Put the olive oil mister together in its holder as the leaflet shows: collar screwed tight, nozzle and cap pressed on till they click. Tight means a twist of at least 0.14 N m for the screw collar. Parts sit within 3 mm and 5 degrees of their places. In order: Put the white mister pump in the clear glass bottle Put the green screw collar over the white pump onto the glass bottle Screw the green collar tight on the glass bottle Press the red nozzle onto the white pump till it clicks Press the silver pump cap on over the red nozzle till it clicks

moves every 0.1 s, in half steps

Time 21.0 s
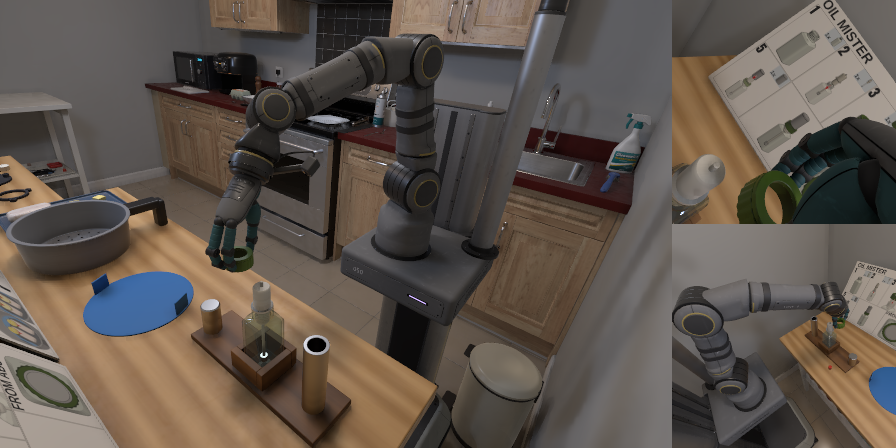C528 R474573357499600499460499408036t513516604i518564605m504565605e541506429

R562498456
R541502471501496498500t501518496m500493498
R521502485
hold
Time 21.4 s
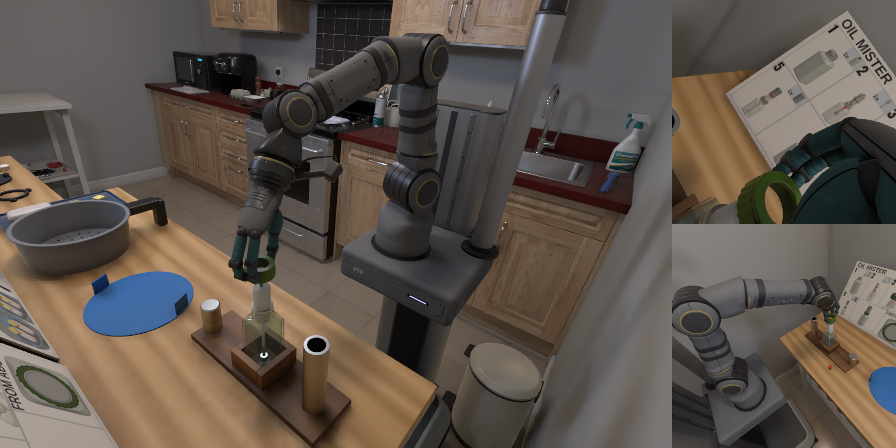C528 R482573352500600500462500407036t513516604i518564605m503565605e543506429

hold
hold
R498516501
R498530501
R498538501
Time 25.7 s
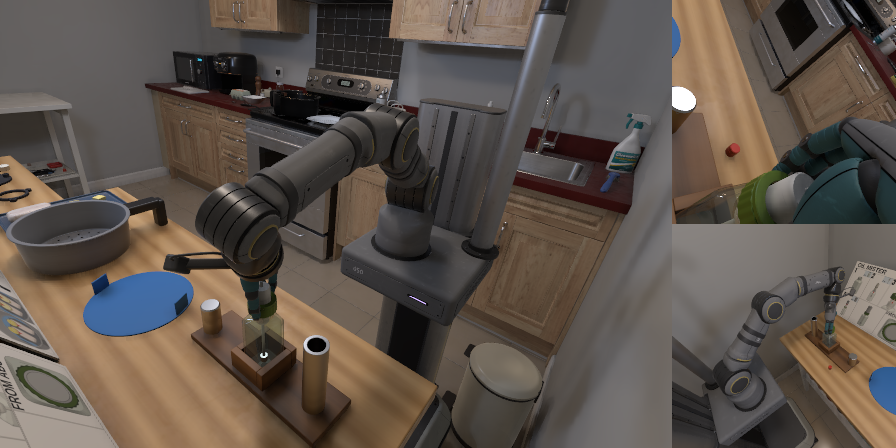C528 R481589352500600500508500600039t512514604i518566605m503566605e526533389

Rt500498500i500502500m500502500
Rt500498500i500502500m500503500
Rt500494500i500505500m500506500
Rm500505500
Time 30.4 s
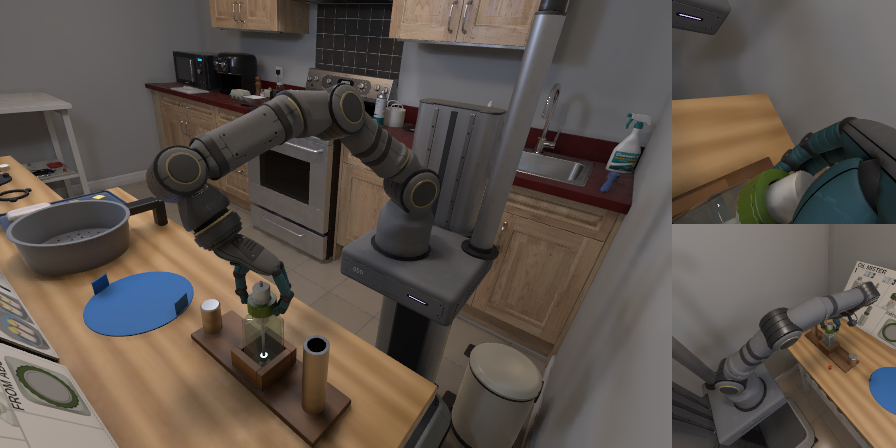C528 R481589353500600500597500475040t512513605i518566606m503565605e505530414

Rt501505500m500498500
Rt501517497i499489498m500496499
Rt503528492i499483495m500492497
R500500500500506500500t503530491i499481495m500491497
R500498500500528500500i499479495m501489497
R502498499500558500500t502526492i499481496m501490498
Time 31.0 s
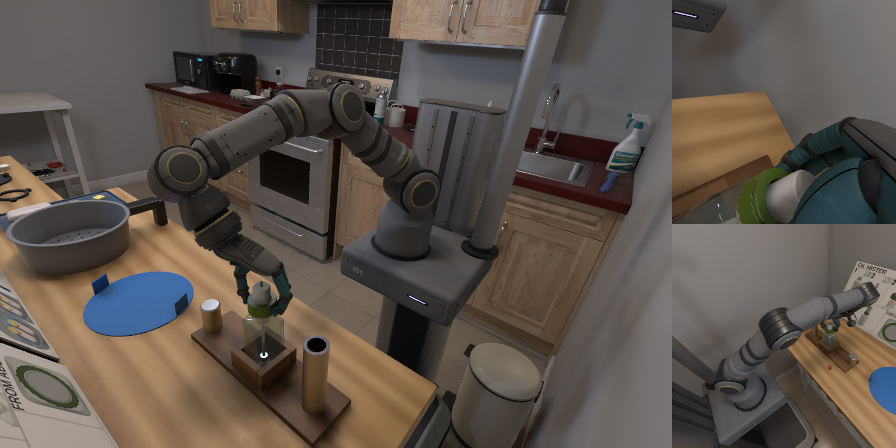C528 R481589352500600500595500469036t512516604i518565605m503564605e506528415

R502498499500590500500t502524493i500483496m501491498
R502498499500612500500t502520495i500485497m500493499
R502500499500624500500t502517497i500488498m500494499
R502500499498628501500t502514497i499490498m500495499
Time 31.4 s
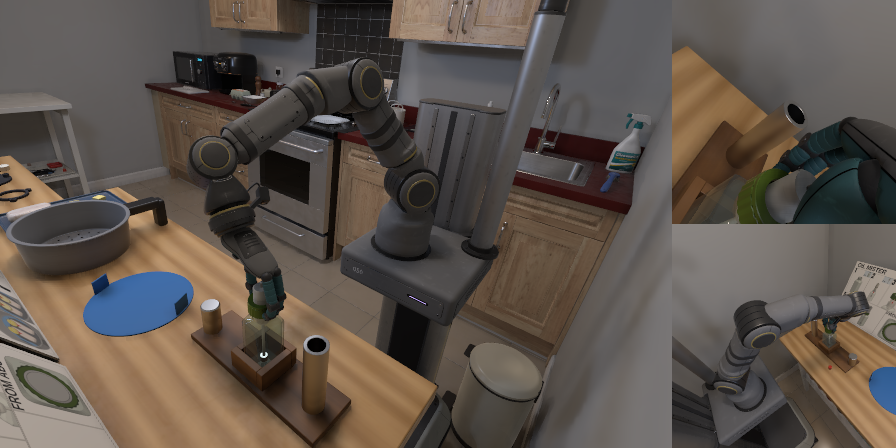C528 R481589352500600501558501418036t512515604i519564605m503564605e516517424

R500500500498628501500t502512498i499491499m500496499
R499500498500626500500t502511498i499493499m500497499
R499500498500614500500
R499500498500604500500t502515497i499491498m500496499
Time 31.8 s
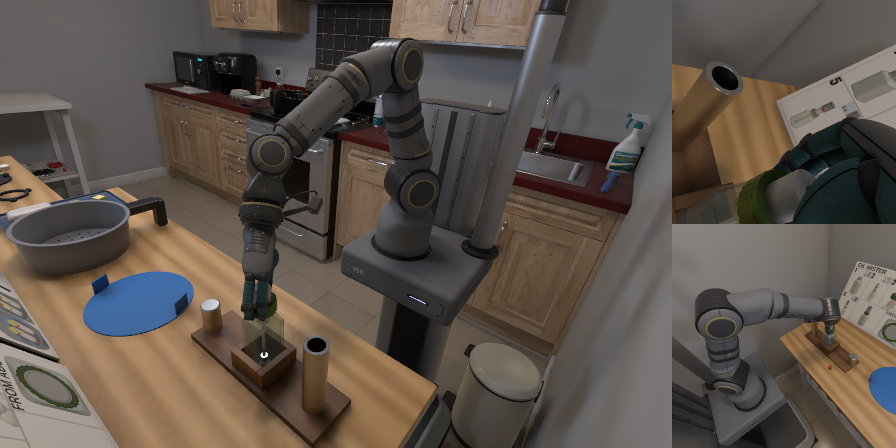C528 R481589352500600501483501401037t512514604i518564605m503564605e533508427

R499500498501592502500t502518497i499488498m501494499
R499500498501582502500t503520495i499486497m501493498
R499500496501574502500t503522495i499485497e533496486
R499500496500572500500t503521495
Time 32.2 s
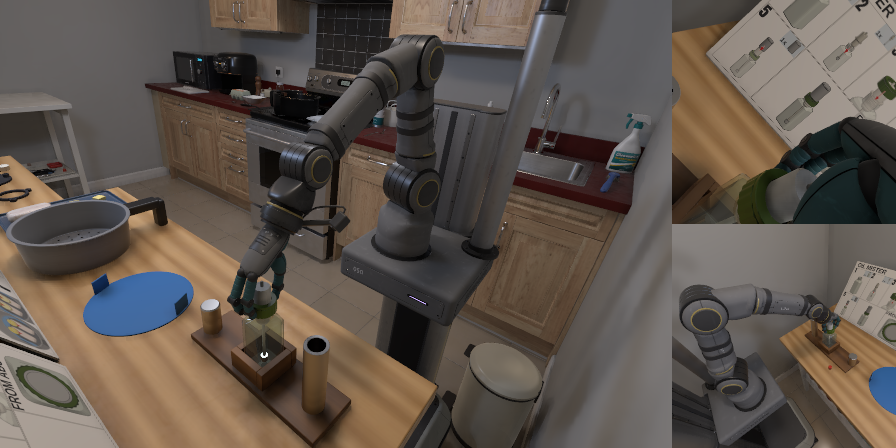C528 R481589352501600500434501424036t512515604i518564605m504564605e541506426

R499500496500576500500
R497500497501586502500t503520496i500486498m500493499
R495500497503592503500
R493500498503604503500t503519496i499487498
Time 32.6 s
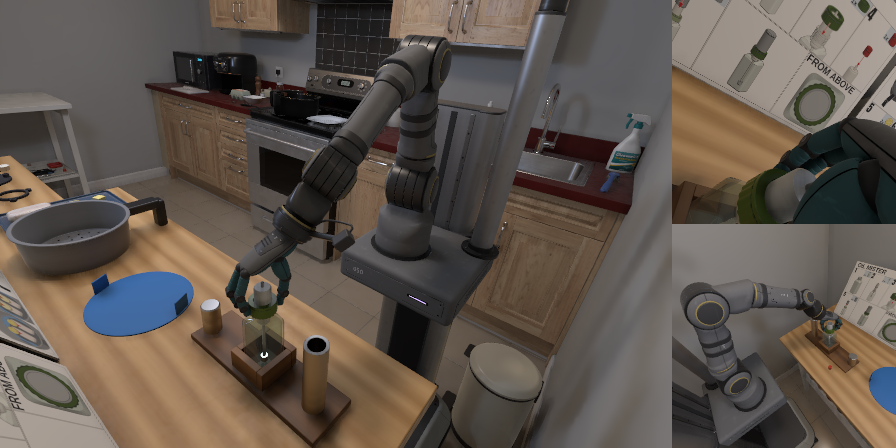C528 R481589352501600499406501467036t512515604i518564606m503564605e543507422

R493500498503616503500t503517497i499488498m500494499
R496500499502626501500t503515497i499490498m500495499
R496500499502628501500t502514497i499491498m500496499
R496500501502628501500t502513498i499492498
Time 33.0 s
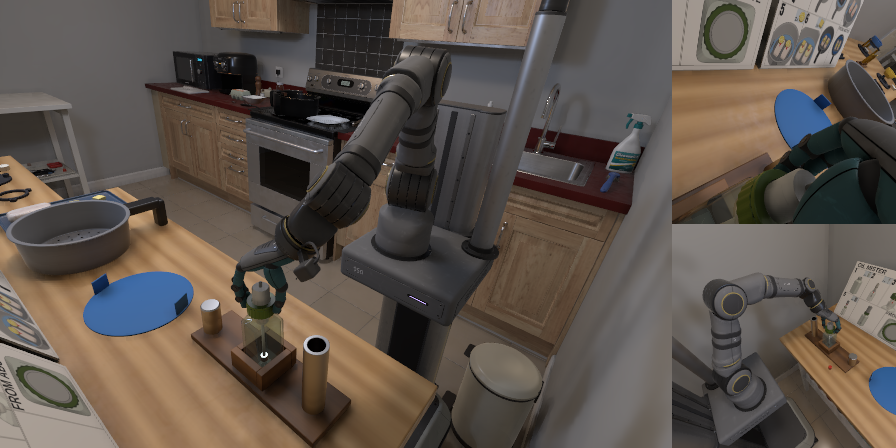C528 R481589352501600499409501540037t512514604i518564605m503564605e540512408

R498500501504628501500m500497499
R498500501504628499500t502516497i500490498m500496499
R499500502502626499500t503518496i500489498m501495499
R499500502502612499500t503520496i500488498m501494499
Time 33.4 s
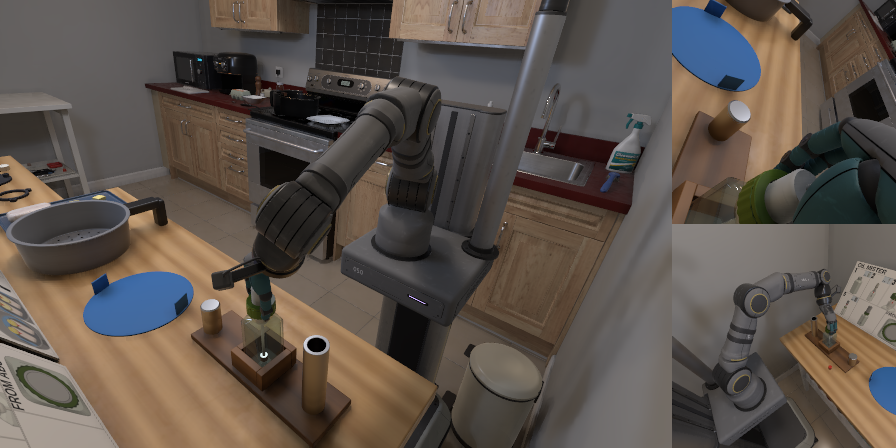C528 R480589352500600499466501594037t512515604i518564605m503564605e533525393

R499500502502592499500i499487498
R499500502502558499500
Rt503518496i499487498
hold
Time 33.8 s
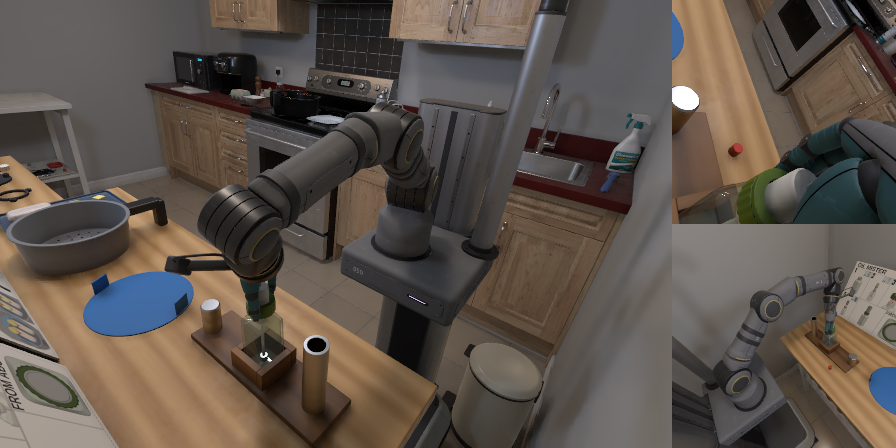C528 R480589352499600500508501600037t512515604i518564605m503564605e527533388

Rt502517497i499488498
Rt502516497i499489498m500495499
Rt501512498i499492499m500496499
Rt501504500i500497500m500499500
Rt500499500i500501500m500501500
Rt500499500i500501500m500501500
Rt500499500i500502500m500502500
Rt500498500i500502500m500503500
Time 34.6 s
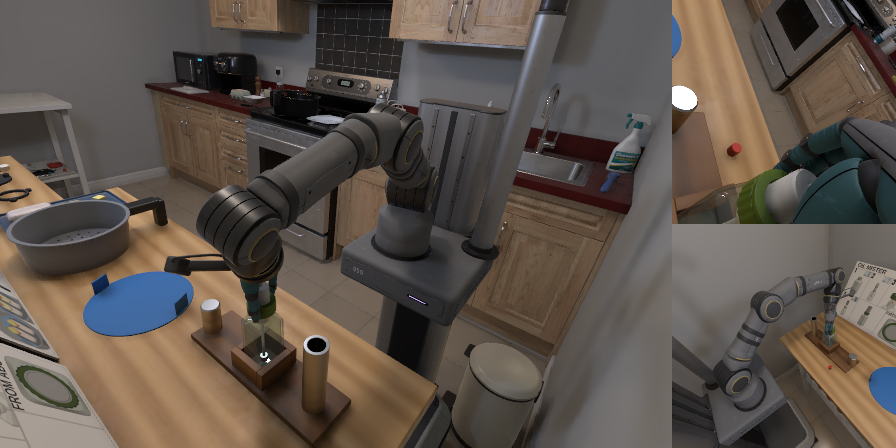C528 R480589352500600500508500600041t512513605i518567606m503566605e527533388

Rt501494500i500506500m500506500
Ri500505500
Rt500496500i500503500m500503500
Rt500499500
R500500500500496500500
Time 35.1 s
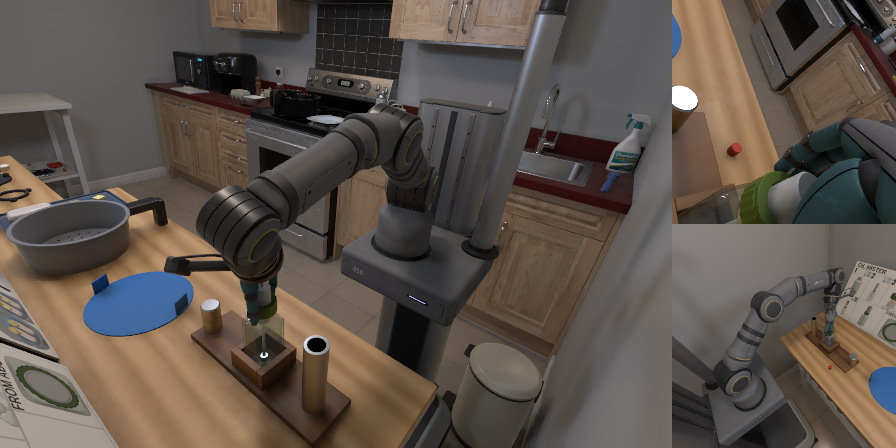C528 R480590352500600500508500600051t513507605i518571606m503571605e527533388

R500500500500474500500
R500498500500446500500
R499498498500412500500
R500498500500390500500
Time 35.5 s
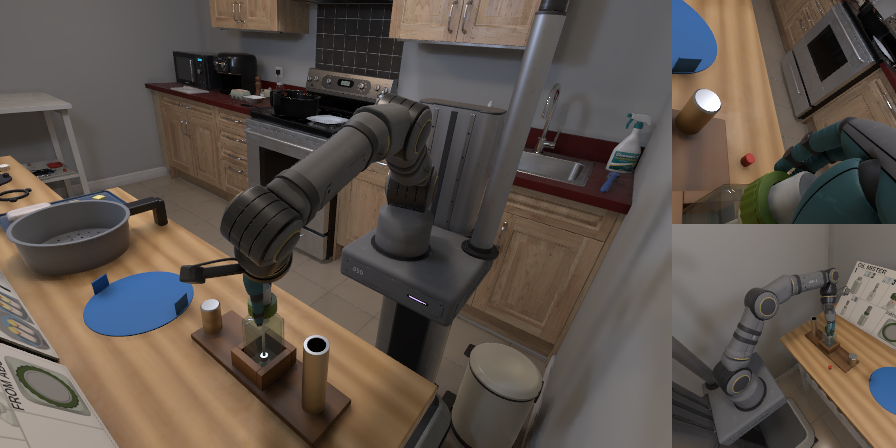C528 R480590352500600500479500598051t513508605i518571606m503571605e531528391

R500498500500376500500
R500498500500372500500
R502498499500372500500
R502498499500372500500
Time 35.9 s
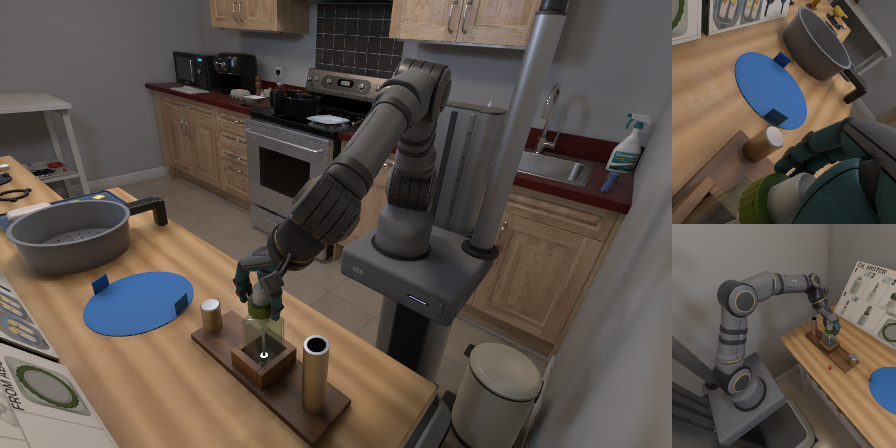C528 R480590352500600500416500554051t513508605i518571606m503571605e540515404

R502498499500372500500
R502498501500374500500
R502498501498384501500
R502500501498396499500
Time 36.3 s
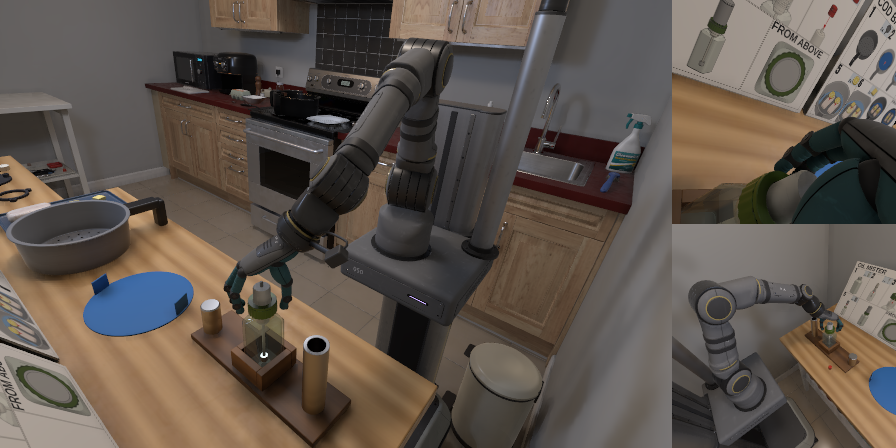C528 R481590351500600501401500487051t513508605i518571606m503571605e543508419

R501500502498406499500
R496500501499418498500
R494498502498426501500
R494498502498432501500
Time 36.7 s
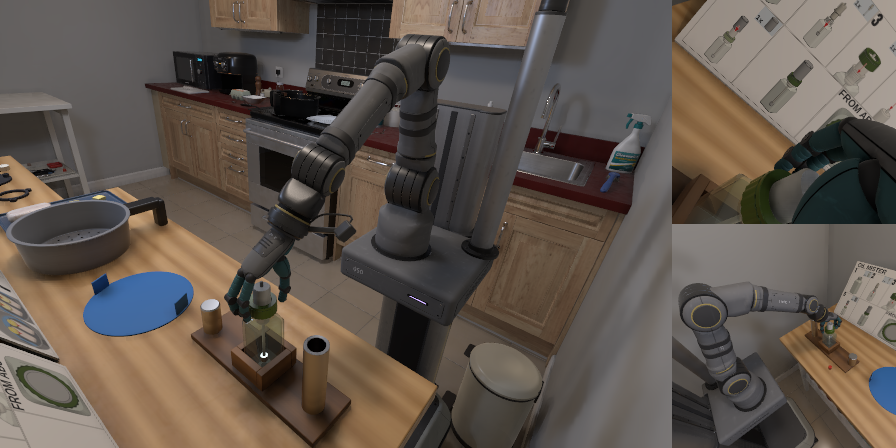C528 R482590352500600501425501434051t513508605i518571606m503571605e543506425

R496498501498428501500e469502514
R498498501499420498500
R498496499499412498500
R499496498498398499500
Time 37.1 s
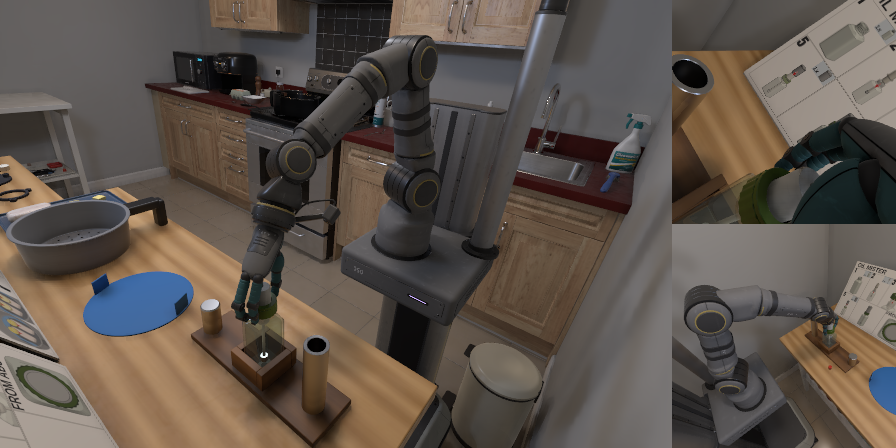C528 R482590352500600501468501405051t513508605i518571606m503571605e536507427

R500498500498386499500
R497500503498376499500
R497500503499372498500
R497500503499372498500
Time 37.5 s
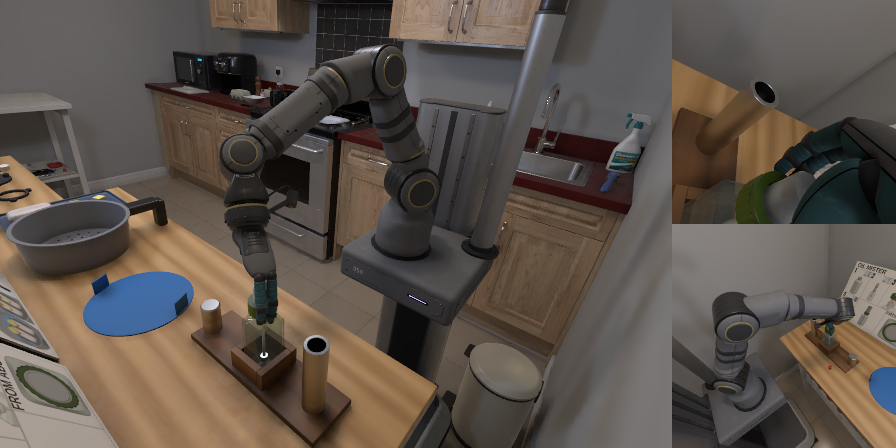C528 R482589352499600500541500409051t513508605i518571606m503571605e521513424

R497502503501372498500
R497502503502382499500
R495502504502400499500
R497502503502432499500
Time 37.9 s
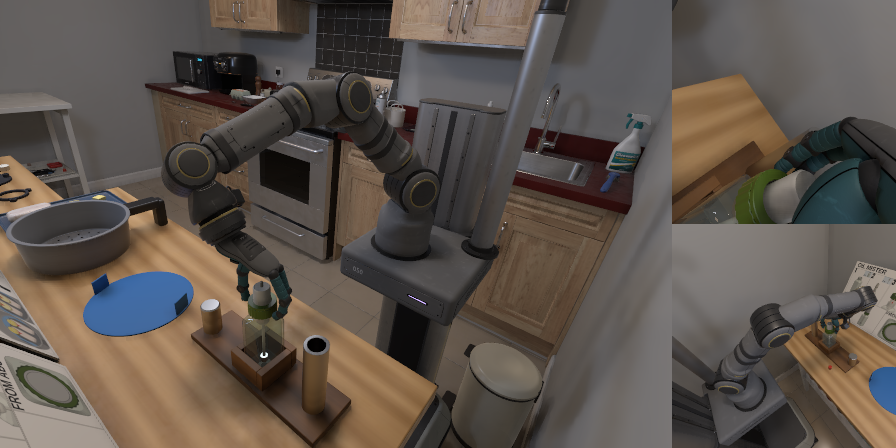C528 R481589352500600499592500460051t513508605i518571606m503571605e508526416

R499502502502466499500
hold
hold
hold
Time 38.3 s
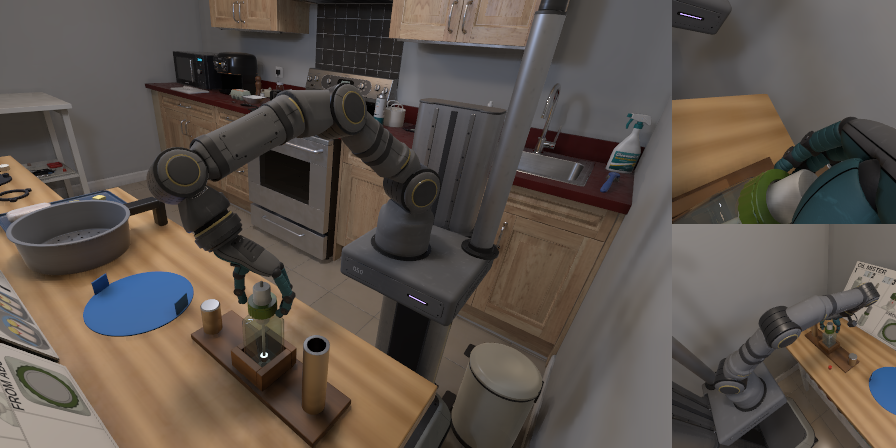C528 R481590353500600500597500475051t513508605i518571606m503571605e506529413

Rt500501500m500499500
Rt500505500i500494500m500495500
Ri500491500
Ri500496500m500495500
Rt500504500i500495500m500495500
Rt500504500i500501500
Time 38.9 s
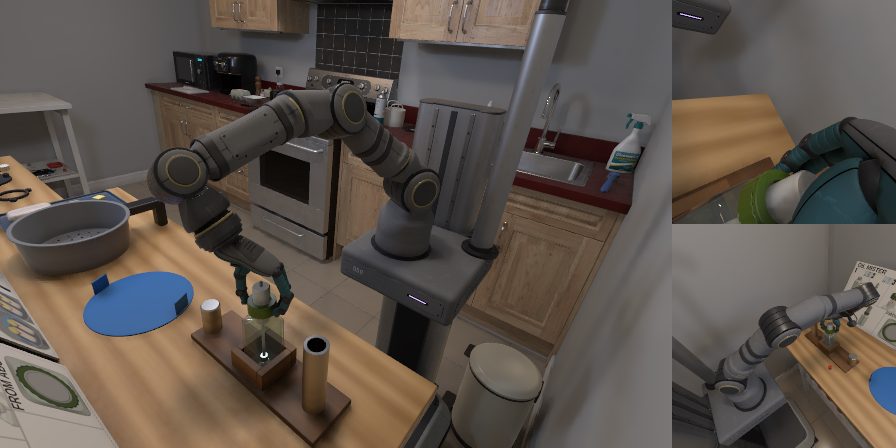C528 R481590353500600500597500474040t513512605i518565606m503565606e506529413

Rt500501500m500499500
Rt500508499i500494499m500497499
Rt501520496i499485497m500493498
Rt502526493i499481495m501490497
Rt502524494i499484496
R500498500500518500500i499484496
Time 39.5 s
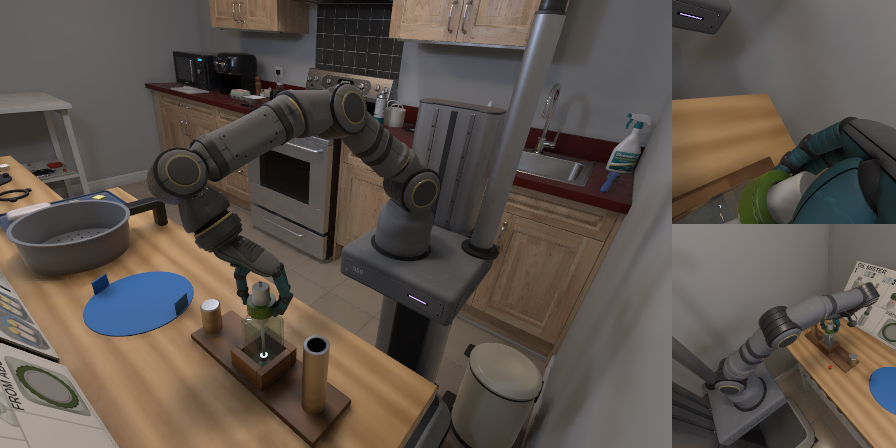C528 R481590353500600500597500474036t513515604i518563605m503564605e506529413

R500498500500546500500t501521495i500486497m500491498
R502498499500580500500t501519495i500487497m500492498
R502498499500606500500t501517497i499488498
R502498499500620500500t502515497i499490498m500493498
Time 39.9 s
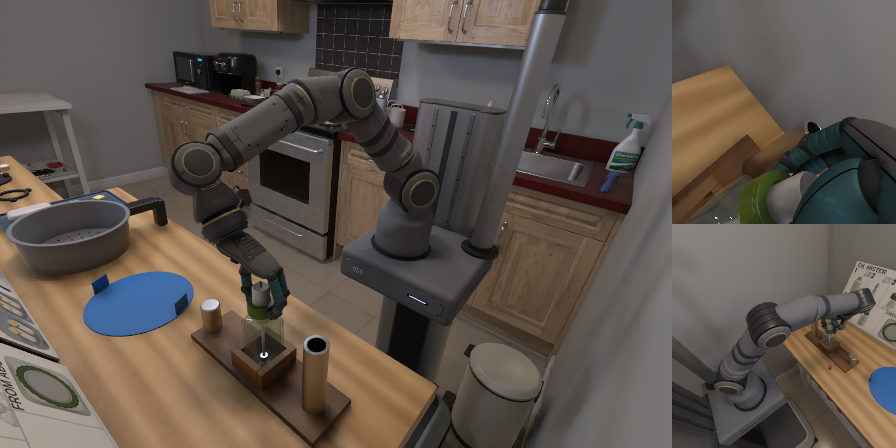C528 R481590352500600501578500437036t512514604i519563605m503564605e511521420

R499498498498626501500t502514498i499491499m500494499
R499500498498628501500t502512498i499492499m500495499
R499500498500628500500i499493499
R498500501500618500500t501511498
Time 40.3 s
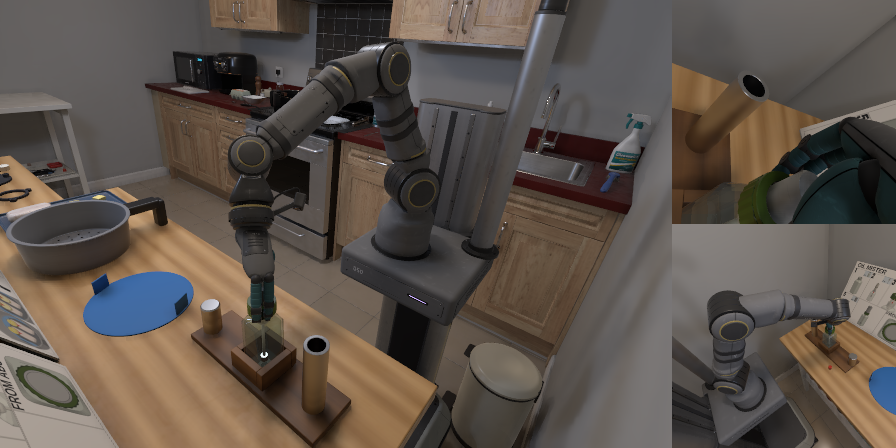C528 R482590352500600500509500400037t513514604i518563606m503563605e528510426

R498500499501606502500
R498500499501594502500t501512498
R498500499501584502500t501514498i500491498
R499500498500576500500t502516497i500490498m501494499
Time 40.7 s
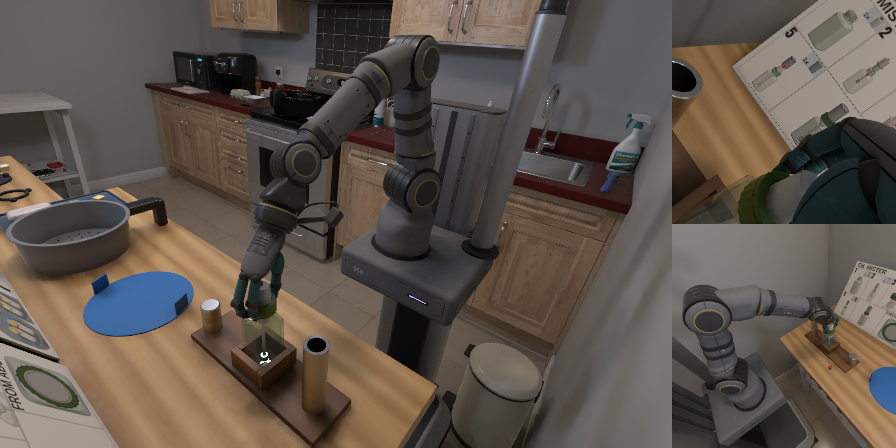C528 R481590352500600501454501411037t513514604i518563606m503564605e539506426

R499500498500570500500e529498485
R499500498500570500500
R498500499502578501500
R496500499502588501500
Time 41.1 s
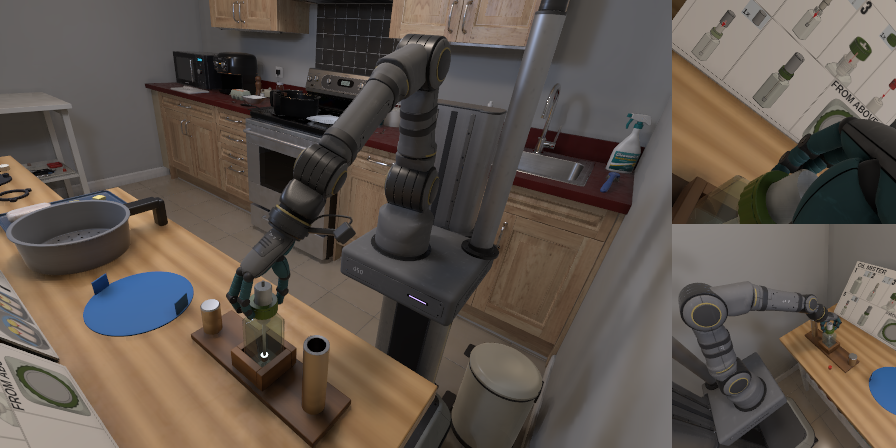C528 R482590352502600499416501446037t512514604i518563605m504564605e543506424

R493500498503598503500
R493500498503610503500
R496500499503620503500
R496498499502626501500t502514498
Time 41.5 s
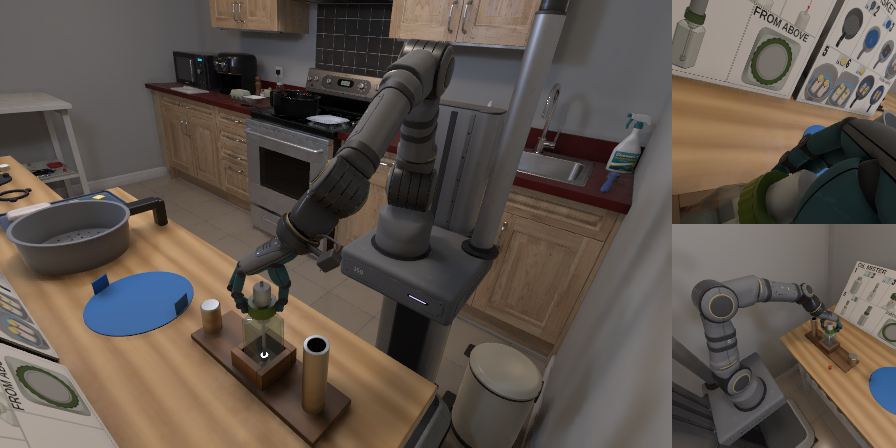C528 R481590352501600499400501499037t513514604i519563605m504564605e543509414

R496500501502628501500
R496500501502628501500
R498500501502628499500
R498500501502628499500t502514498i499492499
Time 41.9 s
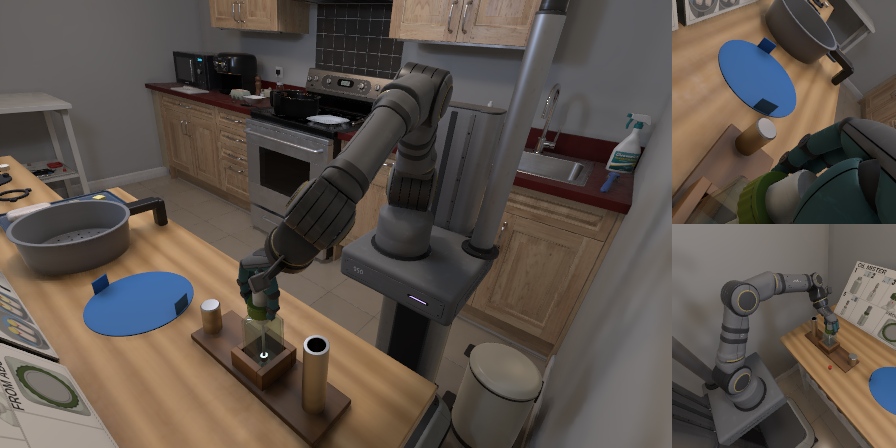C528 R480590352500600499438501578037t513514604i518562605m504563606e538519397

R499500502502622499500m500495499
R499500502503606497500t502513498
R499500502501580498500
R499500502501544498500t502512498i499493498
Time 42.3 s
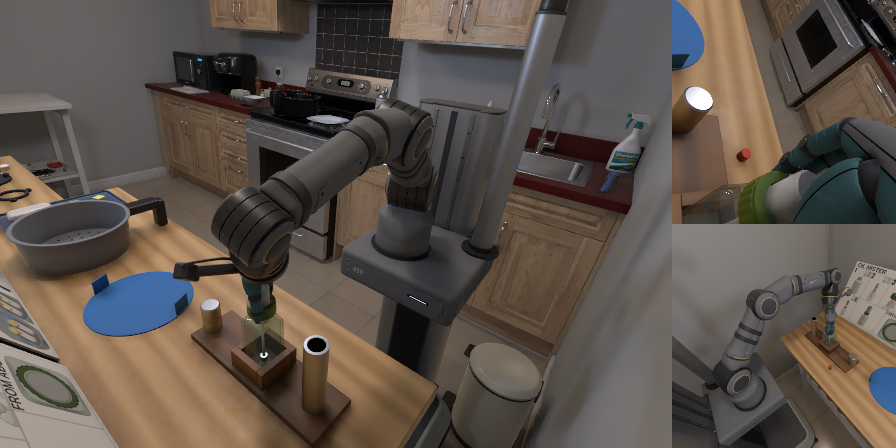C528 R480590352499600500501500600037t513514604i518563606m503563606e529532388

Rt502511499i499493499
R500500500i499494499m500496499
Rt502513498i499493499m500495499
Ri500492499
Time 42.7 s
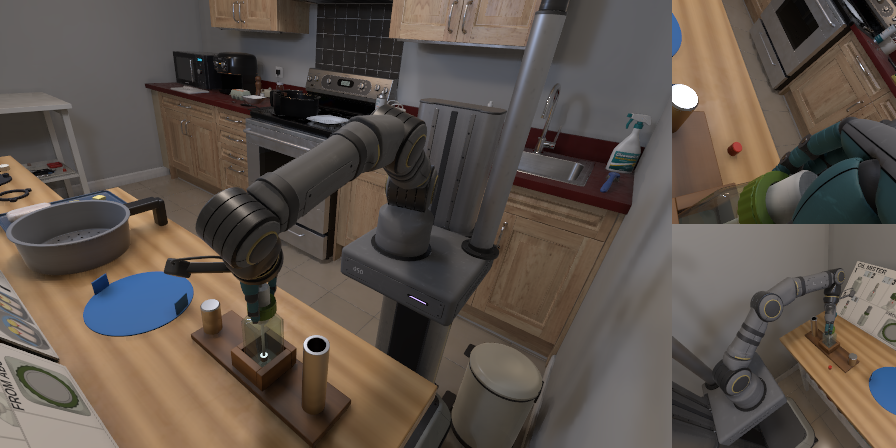C528 R480590352500600500508500600037t513514605i518563606m503564606e528533387

Rt501507499i500495499m500497499
Rt500501500i500499500m500499500
Rt500499500i500501500m500501500
Rt500498500i500502500m500502500
Rt500498500i500502500m500502500
Rt500497500i500503500m500503500
Rt500495500i500506500m500506500
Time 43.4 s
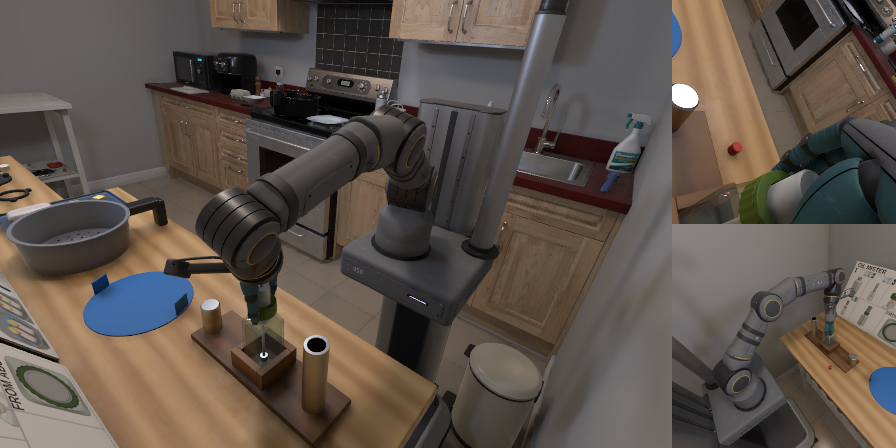C528 R480590352500600500508500600043t513511605i518566606m503566606e528534387

Rt500497500m500505500
Ri500503500
hold
R498498501500488500500
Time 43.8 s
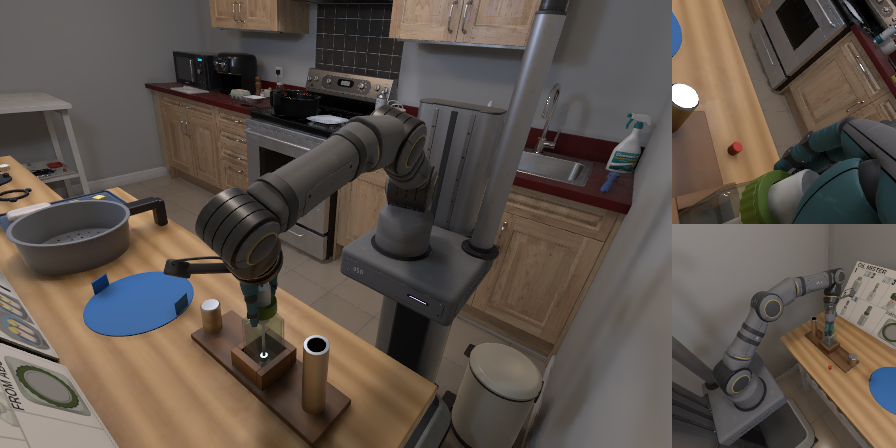C528 R480590352500600500508500600050t513508605i518571606m503571606e528534387

R498498501500464500500
R500498500500432500500
R502500499500402500500
R502498499500382500500
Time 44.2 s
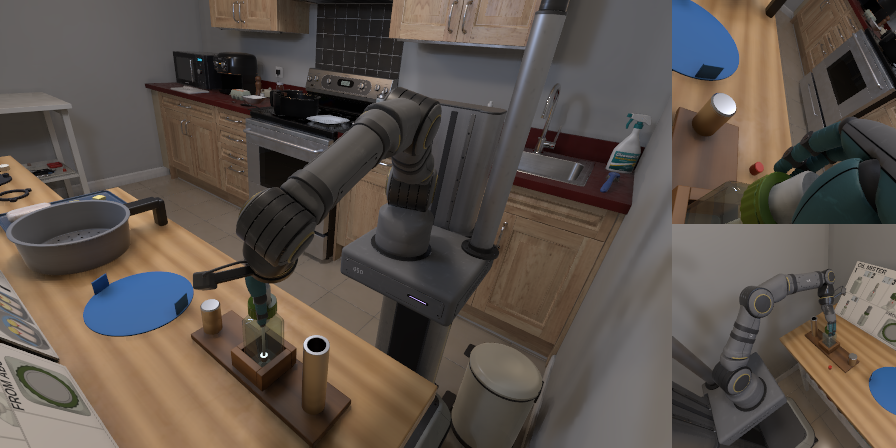C528 R480590352500600500463500593050t513508605i518571606m503571606e534527390

R502498499500374500500
R502498499500372500500
R502500499500372500500
R502500499498372501500
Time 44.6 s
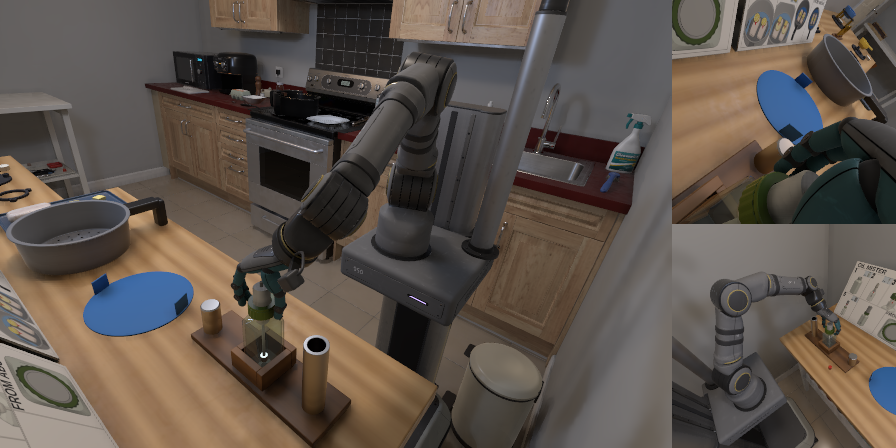C528 R481590351500600501407500538050t513508605i518571606m503571606e541514404

R502498499498372501500
R502498501500378500500
R501498502500388500500
R501500502499400498500
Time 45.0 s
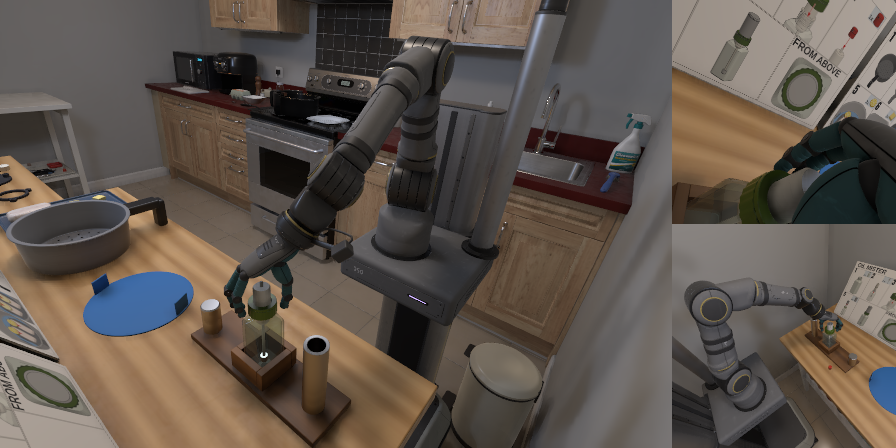C528 R482590352500600501407500464050t513508605i518571606m503571606e544507420

R498500501498412499500
R496498501498422499500
R496498501498428501500
R496498501498430499500e474502516
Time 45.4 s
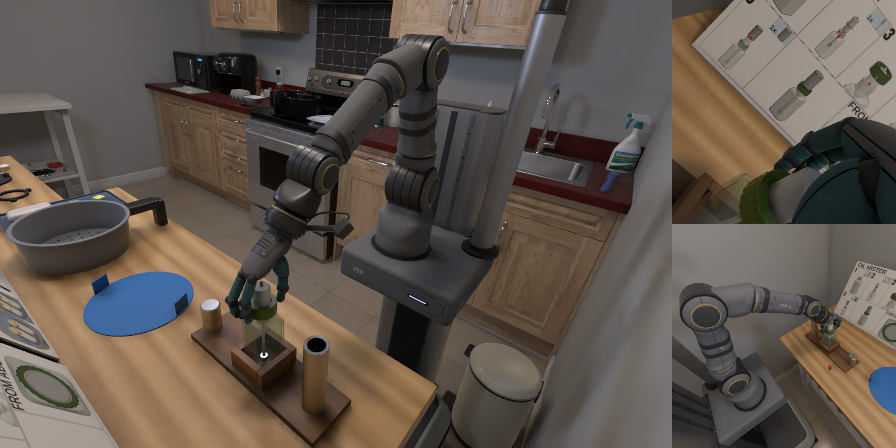C528 R482590352500600501435501424050t513508605i518571606m503571606e543506425

R496498501499426498500
R496498501499418498500e448508515
R499496498498408499500
R498496499498396499500
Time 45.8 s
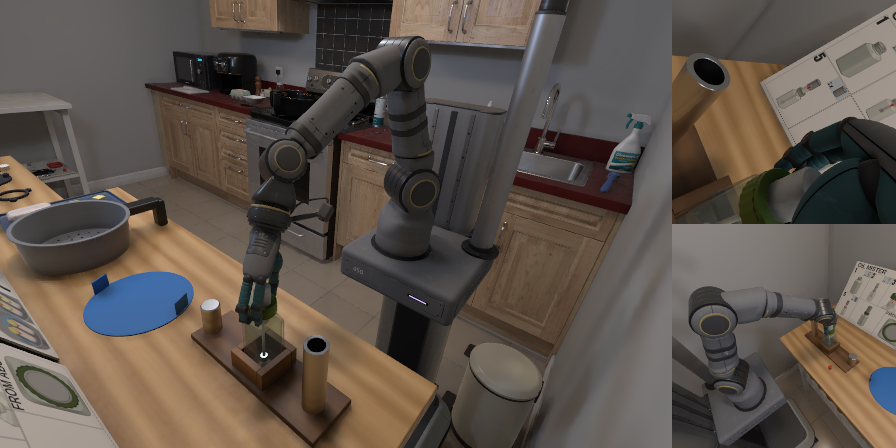C528 R482590352499600501482501402050t513508605i518571606m503571606e535508427

R498496499497382497500
R496498501497374497500
R497500503499372496500
R497500503499372498500
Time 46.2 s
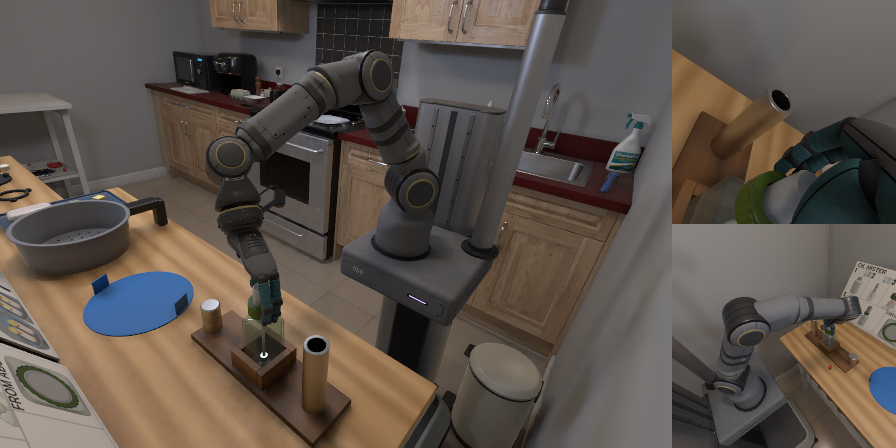C528 R482590352499600500557500417050t513508605i518571606m503571606e518515425

R497502503502374499500
R497502503502388499500
R497502503502410499500
R499500502501446498500
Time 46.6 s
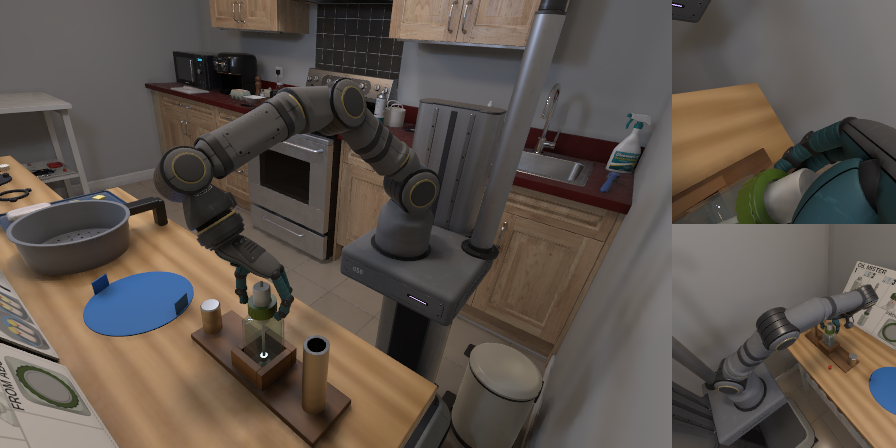C528 R481590352500600500595500470050t513508605i518571606m503571606e506528416

R499500502
hold
hold
Rt500503500i500497500m500496500
Rt500505500i500496500m500495500
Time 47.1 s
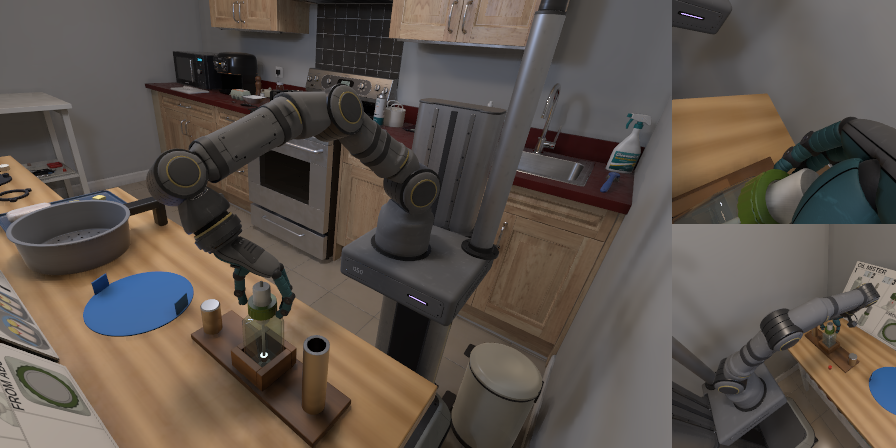C528 R481590353500600500597500475050t513508605i518570606m503571606e505530414

Ri500496500m500495500
Rt500505500i500495500m500494500
Rt500504500i500495500
Rt500501500i500498500m500499500
Rt500512498i499493499m501496499
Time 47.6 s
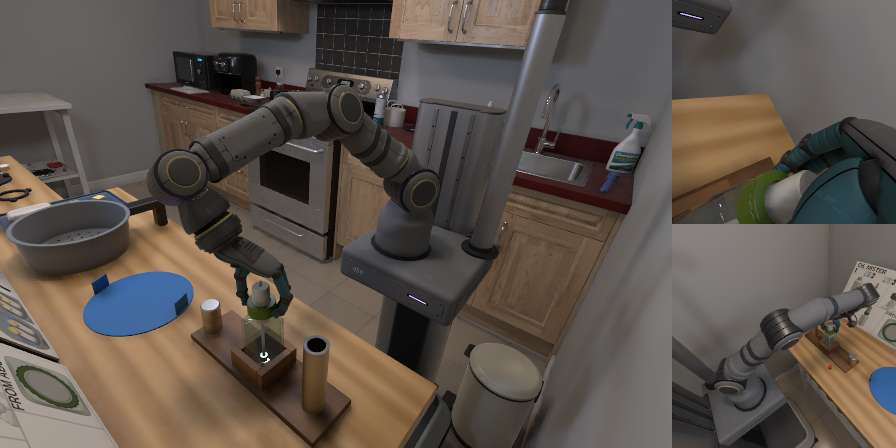C528 R481590353500600500597500475039t513513605i518565606m503565606e505530414

Rt501524494i499486496m501492497
R500500500500506500500t502530491i499481495m501489497
R500500500500530500500t502521495i500487497m500492497
R500498500501558502500t502516497i500490498m500494498
R500498500501590502500t501514497i499492498
